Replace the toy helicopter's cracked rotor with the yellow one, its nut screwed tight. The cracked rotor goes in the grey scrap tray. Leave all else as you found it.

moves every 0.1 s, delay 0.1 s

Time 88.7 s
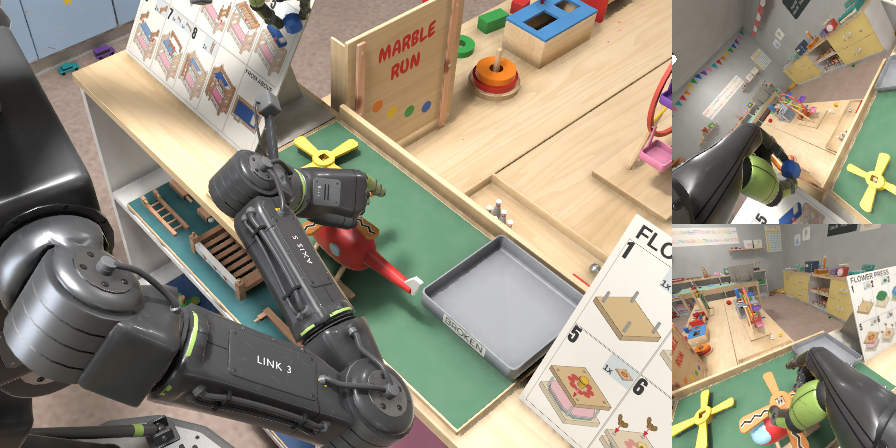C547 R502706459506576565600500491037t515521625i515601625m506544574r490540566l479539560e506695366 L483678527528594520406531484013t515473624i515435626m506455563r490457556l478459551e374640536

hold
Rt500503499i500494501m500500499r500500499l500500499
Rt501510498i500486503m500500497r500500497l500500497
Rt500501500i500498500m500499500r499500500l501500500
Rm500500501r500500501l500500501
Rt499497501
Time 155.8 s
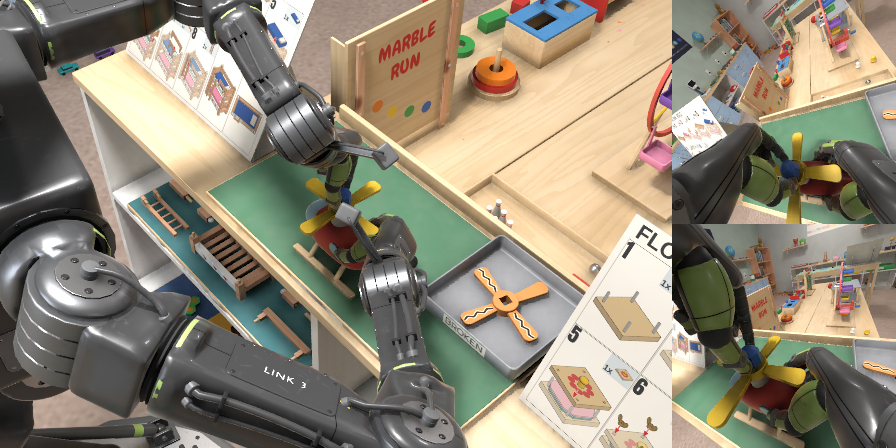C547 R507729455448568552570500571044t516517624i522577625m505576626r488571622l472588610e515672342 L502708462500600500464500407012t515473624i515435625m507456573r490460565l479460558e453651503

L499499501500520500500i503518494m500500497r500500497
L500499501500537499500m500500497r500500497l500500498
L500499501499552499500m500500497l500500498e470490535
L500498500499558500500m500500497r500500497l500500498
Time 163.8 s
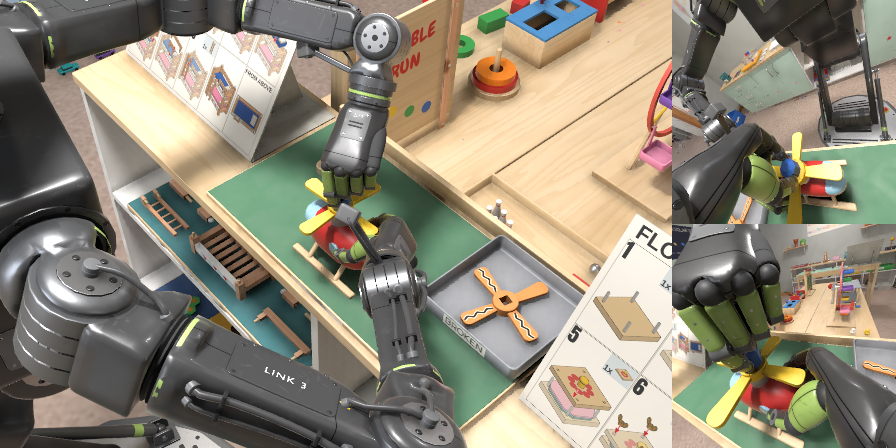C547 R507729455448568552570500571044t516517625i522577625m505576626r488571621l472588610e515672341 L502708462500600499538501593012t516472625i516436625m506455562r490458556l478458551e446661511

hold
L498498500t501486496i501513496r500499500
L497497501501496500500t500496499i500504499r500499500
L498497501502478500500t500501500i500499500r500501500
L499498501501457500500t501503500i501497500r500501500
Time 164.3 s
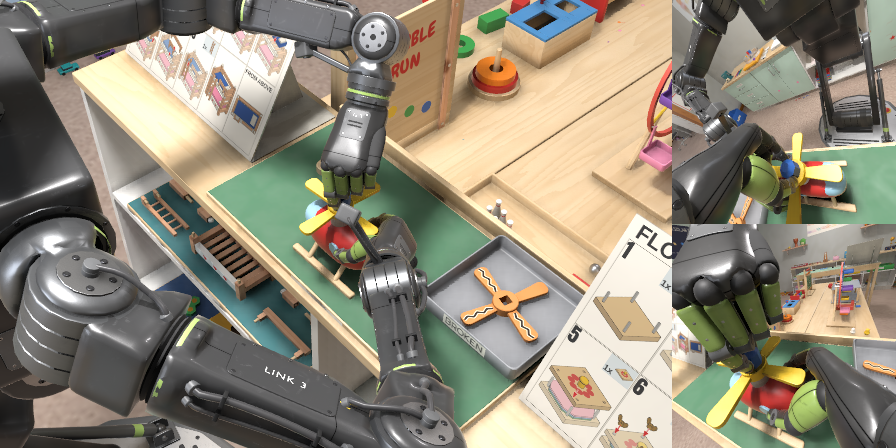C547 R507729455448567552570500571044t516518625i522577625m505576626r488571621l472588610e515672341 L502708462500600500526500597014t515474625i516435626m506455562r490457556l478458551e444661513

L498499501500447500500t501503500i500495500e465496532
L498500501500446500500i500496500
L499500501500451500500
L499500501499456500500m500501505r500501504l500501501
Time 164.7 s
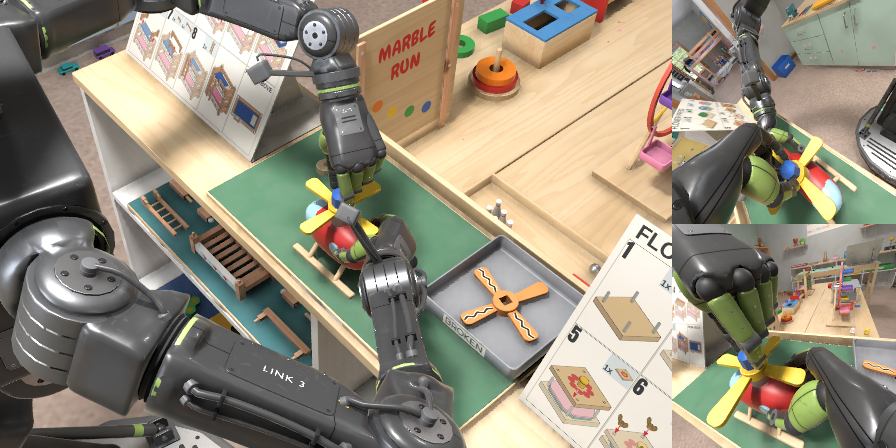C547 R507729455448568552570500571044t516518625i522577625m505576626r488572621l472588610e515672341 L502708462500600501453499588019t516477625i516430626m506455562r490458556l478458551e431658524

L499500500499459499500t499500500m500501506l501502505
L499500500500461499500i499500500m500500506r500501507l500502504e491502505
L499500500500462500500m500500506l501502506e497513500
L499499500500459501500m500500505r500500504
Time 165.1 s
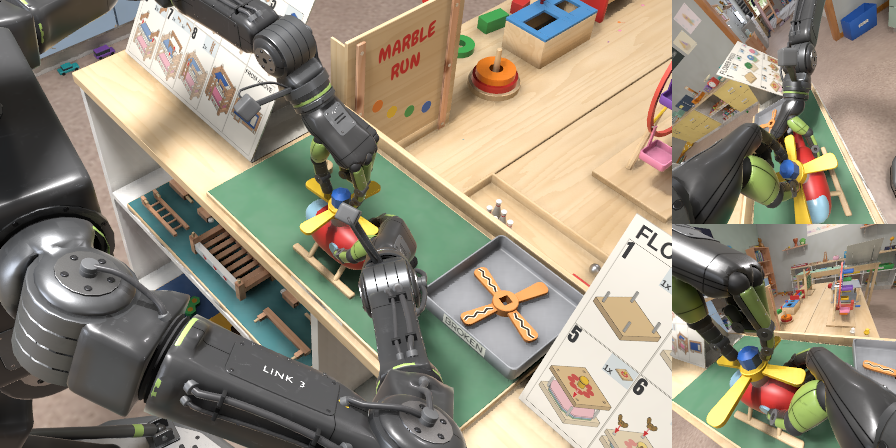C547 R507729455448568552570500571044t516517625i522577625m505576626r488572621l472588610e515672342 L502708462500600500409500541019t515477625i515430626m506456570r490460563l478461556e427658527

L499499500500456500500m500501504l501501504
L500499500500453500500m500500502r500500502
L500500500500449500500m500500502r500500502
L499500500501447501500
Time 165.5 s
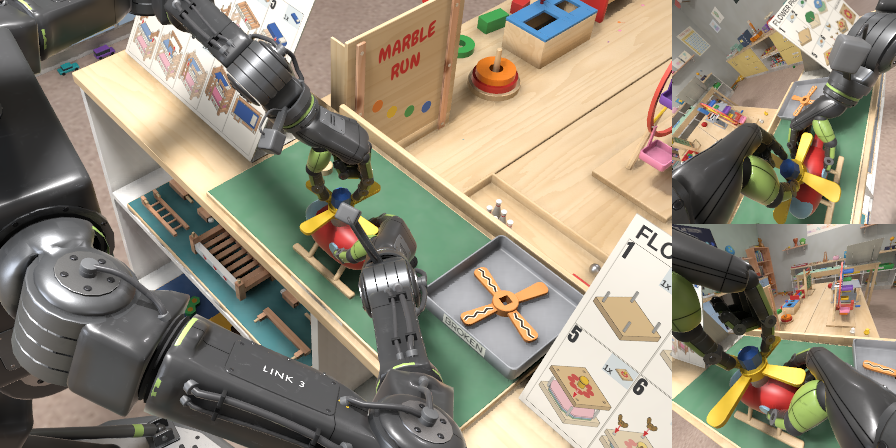C547 R507729455448568552570500571044t516518625i522577625m505576626r488572621l472588610e515672342 L502708462501600499402500480019t515477625i515430626m506456573r490460565l479461559e434662521

L499500500501446501500e537508466
L498500500501446501500e539492463
L498500500501446501500e538474463
L498499501502452501500e530469469
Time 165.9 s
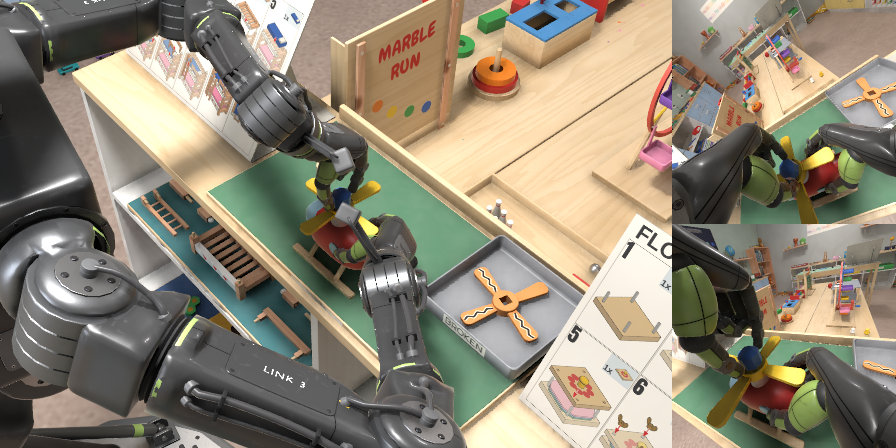C547 R507729455448568552570500571044t516518625i522577625m505576626r488572621l472588610e515672342 L502708462501600499445500416019t515477625i515430626m506456574r490460566l479461559e449660507

L498498501502472501500
L498499501501490501500
hold
hold
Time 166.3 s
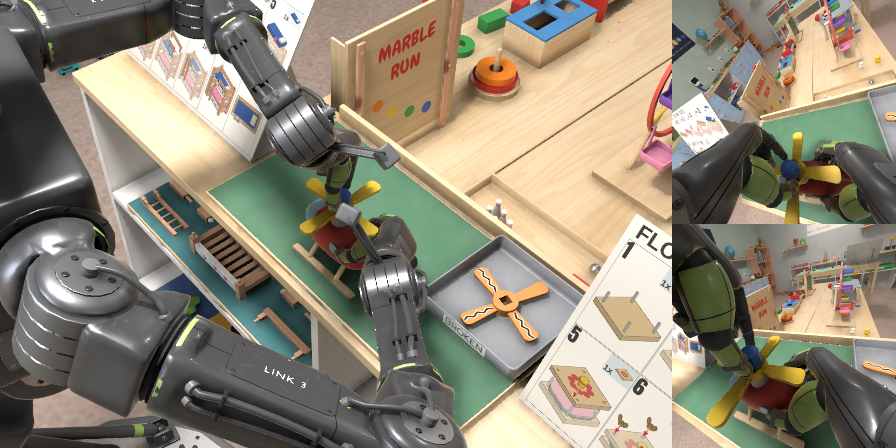C547 R507729455448568552570500571044t516517625i522577625m505576626r488572621l472588610e515672342 L502708463501600500468501405019t515477625i515430626m506456574r490460566l479461559e453656502

Lt500493500i500506500e501492500
L499499501
Lt500493500i500506500e500492501
Lt500498499i500502499e500491501
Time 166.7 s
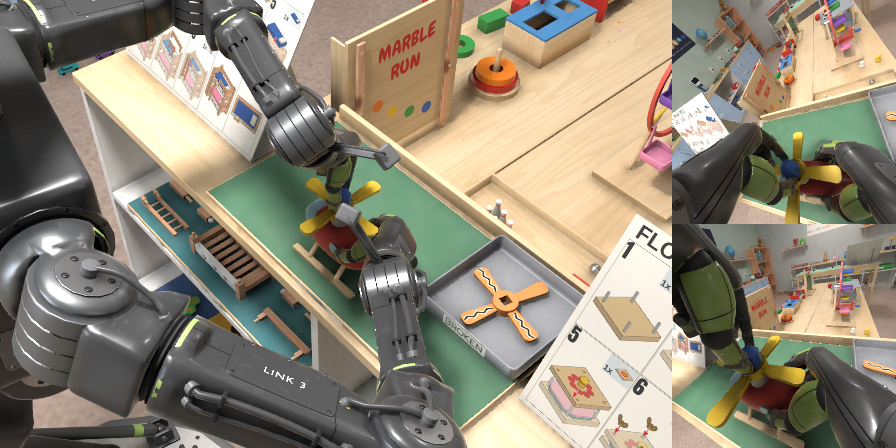C547 R507729455448568552570500571044t516518625i522577625m505576626r488572621l472588610e515672342 L502708462501600500468500405014t515474625i515434626m506456574r490460566l479461559e454653502

L499499501500502500500t500491498i501508498m500500499r500500499l500499499e500489501
L499499500500504500500t501483495i502514496m500500497r500500497l501499498e500489501
L499499501500509500500t502479493i503519494l501500497e497487505
L499498501499517500500m500500497r500500497l501500497
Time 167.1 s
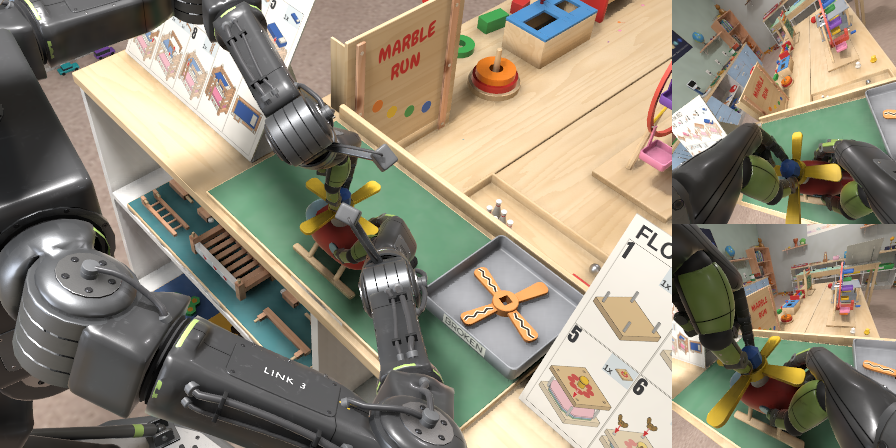C547 R507729455448568552570500571044t516518625i522577625m505576626r488572621l472588610e515672342 L502708462500600500461500408011t516472625i515436625m507456572r490460564l479461558e453648503

L500498501499534500500t501480494i503519494m500500497r500500497e483485522
L500498501500550500500m500500497l500500498
L500498500500557499500m500500497r500500497l500500498
L500498500499558499500
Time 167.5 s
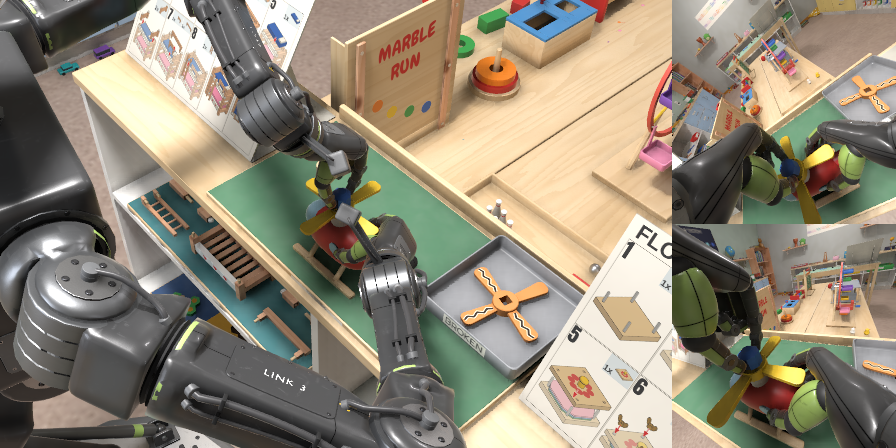C547 R507729455448568552570500571044t516518625i522577625m505576626r488572621l472588610e515673341 L502708462500600500414500449011t516472624i515436625m507456569r490460561l479461555e443644515

L499498499499556499500m500500497r500499497l500499498
L499497499499553499500
L499497499499547499500e478492515
L499498499499539499500m500500497r500499498l500499498
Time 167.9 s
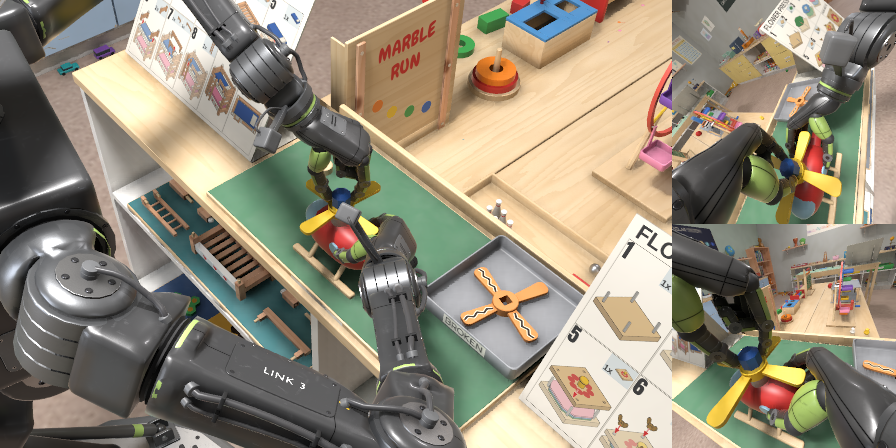C547 R507729455448568552570500571044t516517625i522577625m505576626r488572621l472588610e515672341 L502708462500600501403500524011t516471624i515435626m507456566r490459558l479460553e431642525

L499498499499534499500
L500497499499532500500
L500497499499532500500m500499499r500499499l500499499
L500497499499533499500e501529501
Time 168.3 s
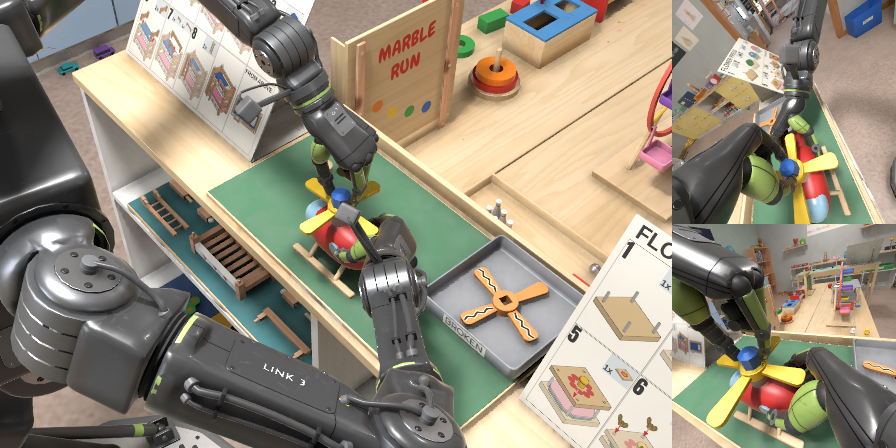C547 R507729455448568552570500571044t516517625i522577625m505576626r488572621l472588610e515672342 L502709462500600500425499567011t515471624i515435626m507456563r490458556l478459551e429642526

L499497499499533499500e504542498
L498497499500538499500e510548491
Rt497534490r501498500 L498497499500546500500e520543481
L498498499500552500500
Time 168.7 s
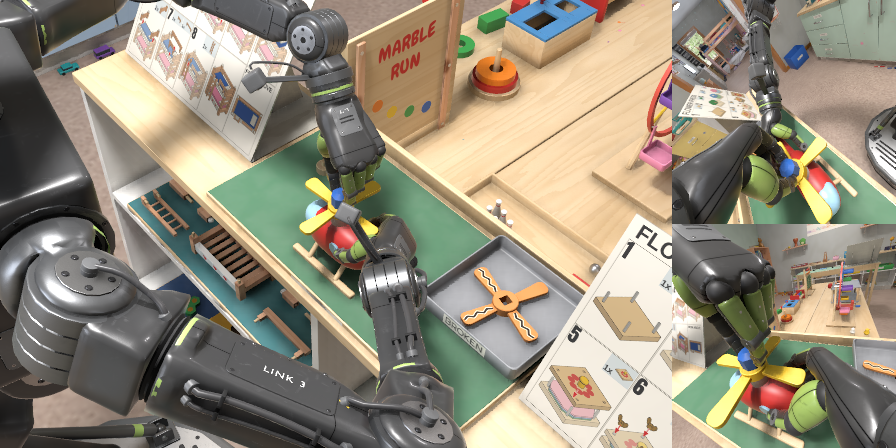C547 R507729455448568552570500571044t516517625i522577625m505576626r488572621l472588610e515672341 L502708462500600500483500598011t515471624i515435626m507455563r490458556l478458551e434660522

L498498499500556499500
L498497499500550499500
L498497499500528500500
hold
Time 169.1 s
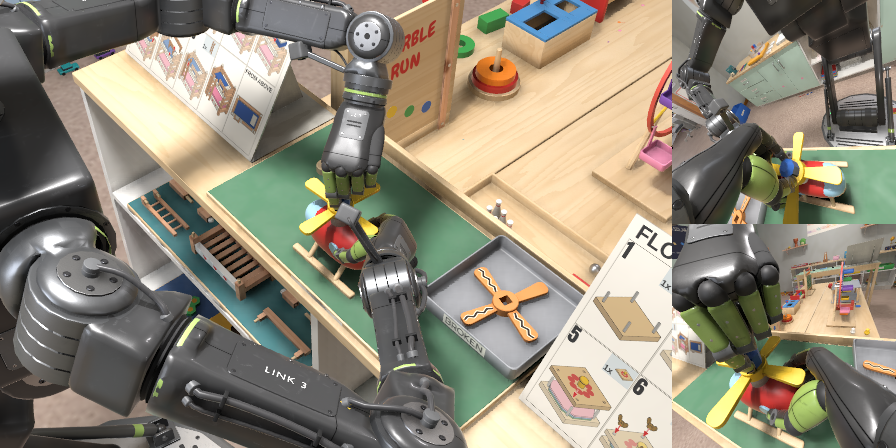C547 R507729455448567552570500571044t516517625i522577625m505576626r489572621l472588610e515672341 L502708462500600499537501593011t515472625i515436626m507455563r490458556l478458551e446663511

L498497501501501500500
hold
L498497500
hold
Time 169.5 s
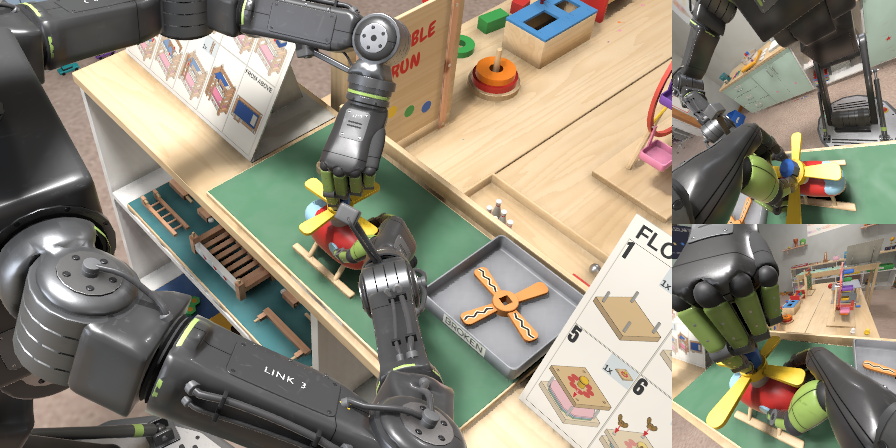C547 R507729455448568552570500571044t516517625i522577625m505576626r489572621l472588610e515672341 L502708462500600499538501593011t515472625i515436626m507455563r490458556l478458551e446662510

hold
Lt500488497i502512496
L499497501501496500500t500498500i500502500
L499498501501477500500t500502500i500498500
L499498501501457500500t501503500i500496500e470500529
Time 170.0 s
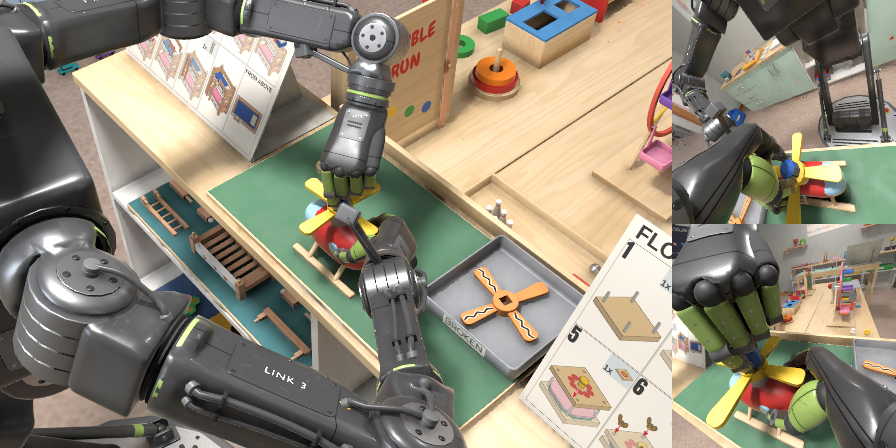C547 R507729455448567552570500571044t516518625i522577625m505576626r489572621l472588610e515672341 L502708462500600500525500597015t514475625i515435626m507455563r490458556l478458551e444663513

L499499501500448500500t501504499i500494499m500500502r500501501l500501501
L499499501500447500500m500499504r500503503
L499500501500451500500t500501500i500498500m500502507r500502506l501502505e472490522
L500499501500456499500m499502508l501501504
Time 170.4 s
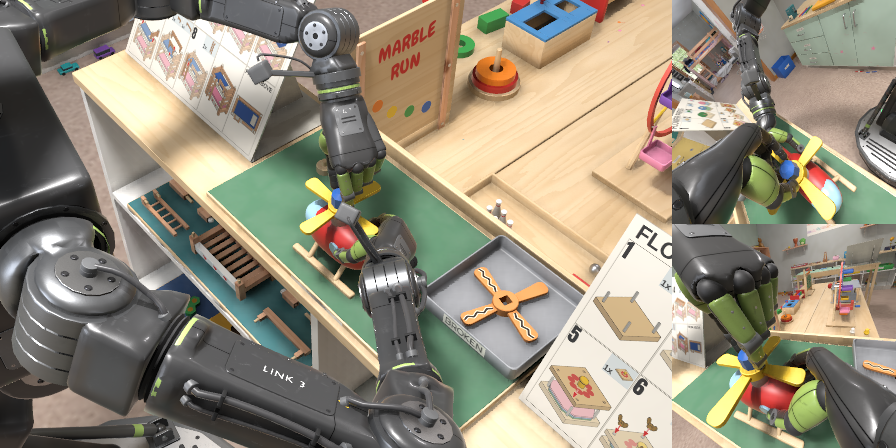C547 R507729455448568552570500571044t516518624i522577625m505576626r489572621l472588610e515672342 L502708462499600500453499588021t515478624i515429625m507455567r490460559l478459552e430661524

L499500500500459499500m499502507l501501506e487492509
L499500500500459500500t500499500m500501503r500500502e491507504
L499500500499458500500m500500502r500500502l500501504e497515499
L499499500500455500500m500499501r500500502l500500502
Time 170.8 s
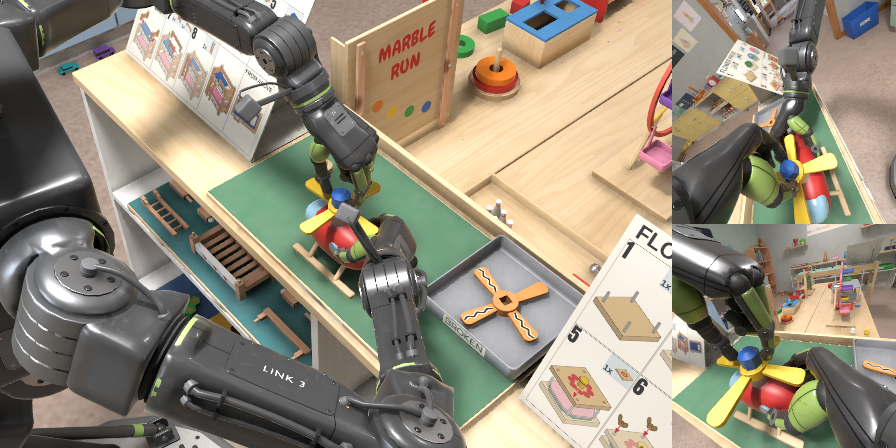C547 R507729455448568552570500571044t516518624i522577625m505576626r489572621l472588610e515672342 L502708462500600500411500545019t515477625i515429626m506457573r490460563l479461558e426662527

L499499500500453500500r500500502
L500500500501450500500r500500502
L500500500501447501500
L499499500501455500500
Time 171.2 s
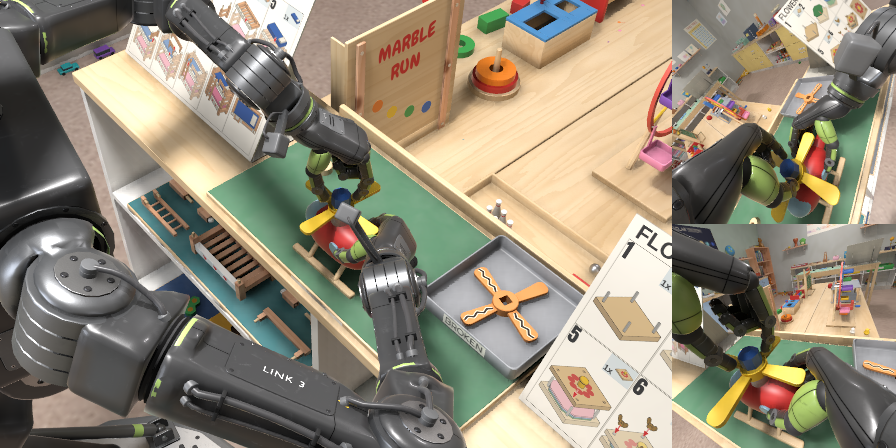C547 R507729455448568552570500571044t516518624i522577625m505576626r489572621l472588610e515672342 L502708462501600499406500466019t515477625i515429626m506456574r490460566l479461559e435666520

L499499500501476500500
hold
hold
hold
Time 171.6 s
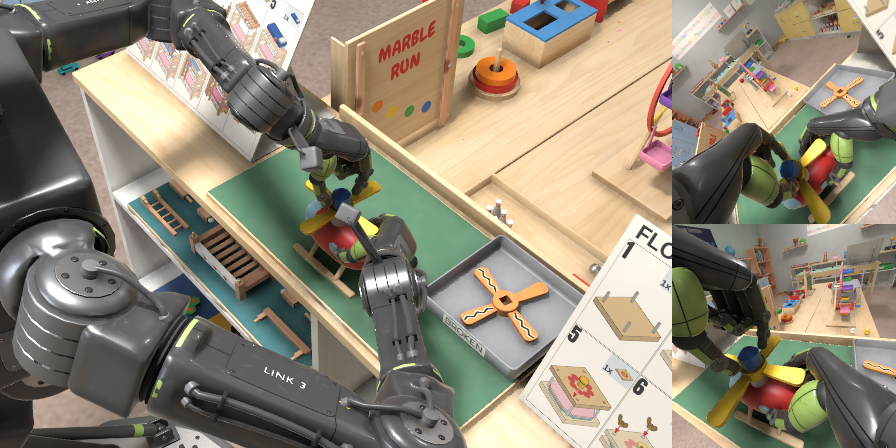C547 R507729455448568552570500571044t516518624i522577625m505576626r489572621l472588610e515672342 L502708462501600500411501454019t515477625i515429626m506456574r490460566l479461559e439667516

L499500501t500494500i500506500
Rt498533490m500488496r499497500
Li500506500
L499499501t500500499i500504500
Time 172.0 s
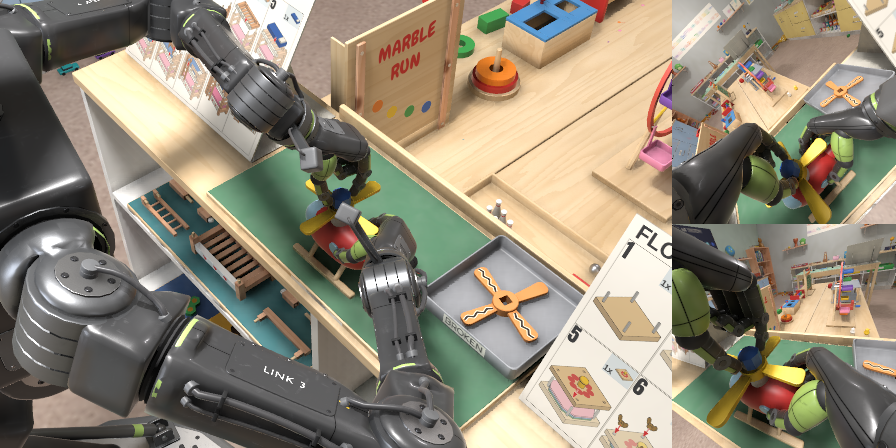C547 R507729455448568552570500571044t516518624i522577625m505576626r488572622l472588610e515672342 L502708463500600500411500454013t515474625i515434626m506456574r490460566l479461559e439667516

L499499501500501500500t500492498i501508498
L499499501500504500500t501485496i502514496m500500497r500500497l500500497
L499499500500510500500t502479494i503519493l501500497
Rr501496499 L499499500500517500500m500500497
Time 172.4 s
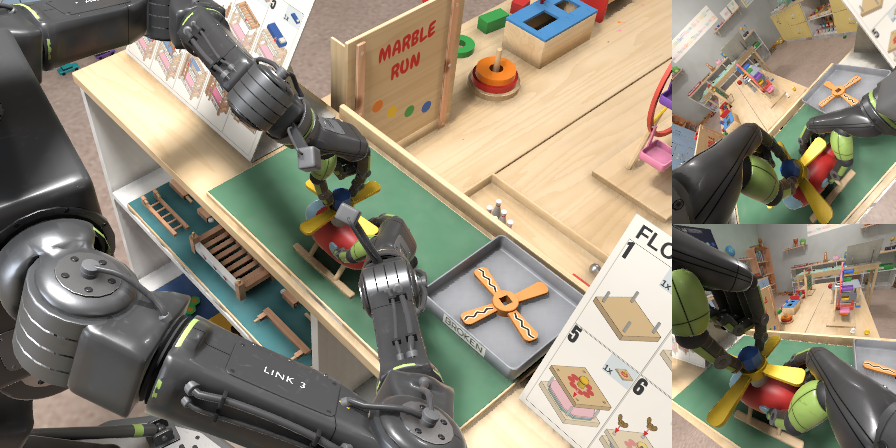C547 R507729455448568552570500571044t516518624i522577625m505576625r488572622l472588610e515672342 L502708463500600500408500461011t515472624i515435626m506456572r490460563l479461557e438667517

L499498500499531499500t501485496i502513496m500500497r500500497l501499498e480492517
L499498499499544499500t500491498i501508498m500500497l500500498
L499498499499549499500m500500497r500500497l500500498
L499498499499549499500t500488497i502512496m500500497r500500497l500500498e482486514
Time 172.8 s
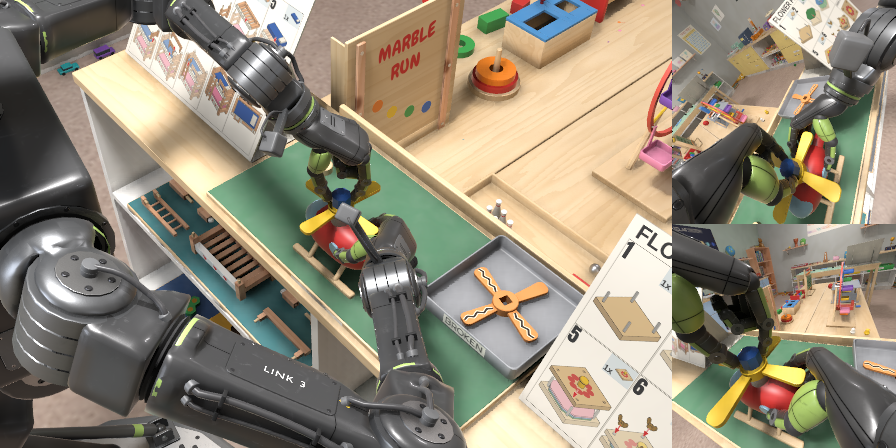C547 R507729455448568552570500571044t516517624i522577625m505576625r488571621l472588610e515672342 L502708463500600500401500517012t515472624i515434626m506456568r491460561l479460555e429664525

R499504499 L499498499499546499500t500486497i502515496m500500497l500499498
L500498499499542499500t501485496i503517495m500500497r500499497l500499498
L499498499499541499500t501483495i503519494m500500497l500499498
L499498499500542499500t501481494i503520493
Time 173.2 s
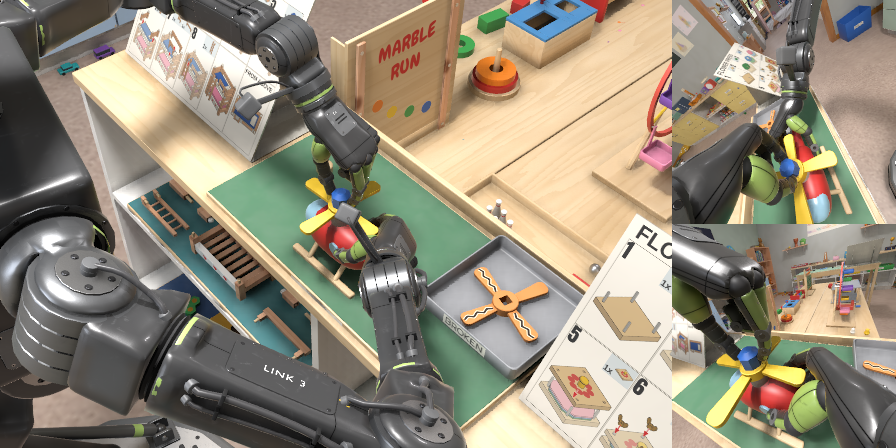C547 R507729455448568552570500571044t516517624i522577625m505576625r488571621l472588610e515672342 L502708462500600500437500578011t515471624i515435626m507456564r491459557l479459552e427660526

L499498499500543499500m500499498r499499499l500499499
L498498499500547500500l500499499
L498498499500550500500r499499499
L498498499499551500500t501488497i502514496r500498499e535499471
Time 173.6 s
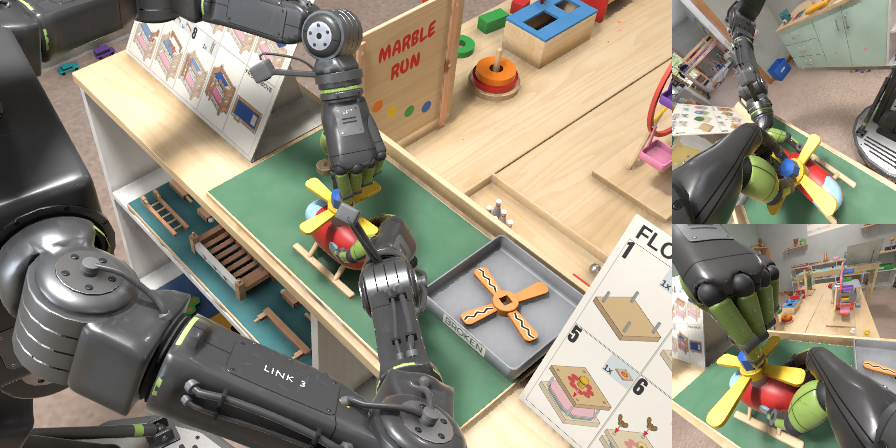C547 R507729455448568552570500571044t516517624i522577625m505576625r488571621l472588610e515672342 L502709462500600501492499600011t514471624i515435626m507455563r490458556l478458551e437664519

L498497499499548500500t501492498i502510497
L497497499500531499500t501490498i502512497
L497498500500512499500t501487497i502513496
Lt501484496i502514496
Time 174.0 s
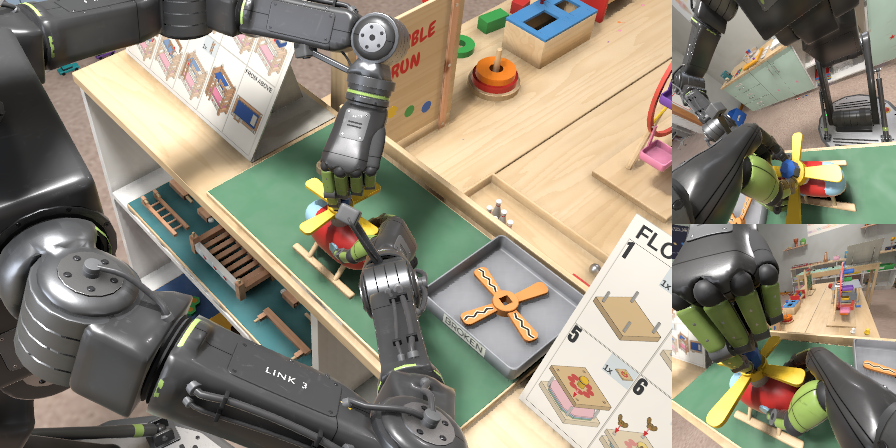C547 R507729455448568552570500571044t516517624i522577625m505576625r488571621l472588610e515672342 L502708462501600499538500593013t514473625i515436625m507455563r490457556l478458551e446663511

Lt502481495i503516495
Lt502485496i502513496
L499498501t501495499i501504499
L499498501501496500500t500502500i500499500
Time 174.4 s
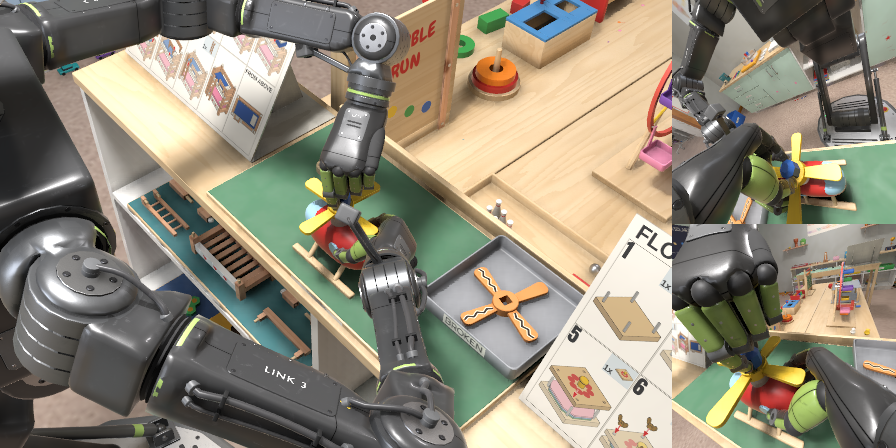C547 R507729455448568552570500571044t516517624i522577625m505576625r488571621l472588610e515672341 L502708462501600499538500593013t514473625i515435625m507455563r490457556l478458551e446663511

L499499501501477500500t500504500i500497500
L499499501501457500500t500505500i500495500e471501528
L499500502500447500500t501504500i500494500m500501505r500502504l501502502
L499500502500446500500t501502500i500496500m500501506r500501504l501503504
